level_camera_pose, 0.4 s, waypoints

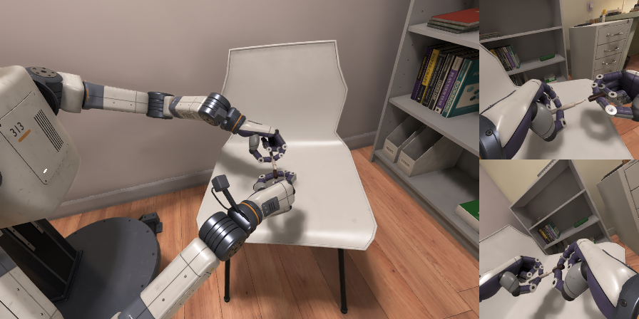R 42 431 472, 12 25 96, 98 -17 -8, 0, tips 18 35 106, 19 54 108, 6 45 63, -10 43 56, -22 42 51. L 44 452 544, 26 84 -47, -96 21 -16, 0, tips 18 -35 106, 20 -53 108, 7 -45 63, -10 -43 56, -22 -42 51. Camera 1029, -7 62 78, 99 12 0
R511608368512525596598483492000t500500500i500500500m500500500r500500500l500500500 L511613386526584453404521484000t500500500i500500500m500500500r500500500l500500500

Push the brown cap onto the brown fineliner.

R511608369509523597599484494000t500504498i501495497l501500500 Lt501496498i500504498
